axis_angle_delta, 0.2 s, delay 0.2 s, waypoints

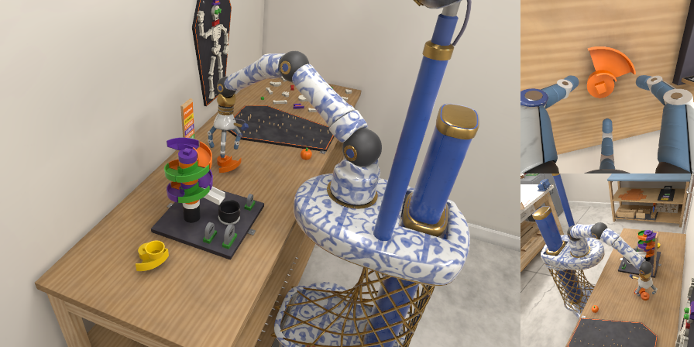R 601 -178 75, -2 16 -99, 61 78 11, 93, tips 0 -54 146, 47 27 147, -47 27 147. Base. Camera -28 1091 999, 28 -75 -59, -93 -38 5

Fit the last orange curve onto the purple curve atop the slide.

position: 0.1 -0.2 -4.5; rotation: -0.68 -0.18 -0.71 0.7; gripper: 7.4; thumb: 0.0 1.0 0.0; index: -0.7 -0.4 0.0; middle: 0.9 -0.5 0.0
base: 0.0 0.0 0.0
